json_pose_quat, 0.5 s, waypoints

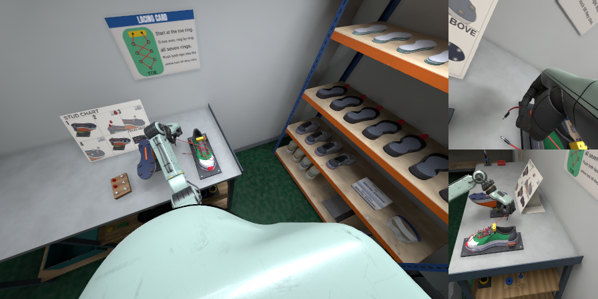R 764 -61 104, 1 -11 -99, 83 -55 7, 0, tips 22 47 129, 25 62 131, 8 54 76, -13 51 68. Base. Camera 94 -35 822, 51 -28 -81, -48 -88 0
{"arm": {"position": [0.764, -0.061, 0.104], "rotation": [0.050, 0.879, 0.473, -0.021], "gripper": 0.000, "thumb": [0.022, 0.047, 0.129], "index": [0.025, 0.062, 0.131], "middle": [0.008, 0.054, 0.076], "ring": [-0.013, 0.051, 0.068]}, "base": [0.000, 0.000, 0.000]}

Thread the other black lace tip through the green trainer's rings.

{"arm": {"position": [0.792, -0.051, 0.100], "rotation": [0.001, 0.892, 0.452, 0.000], "thumb": [0.023, 0.055, 0.125], "index": [0.027, 0.053, 0.125], "middle": [0.008, 0.053, 0.076]}}
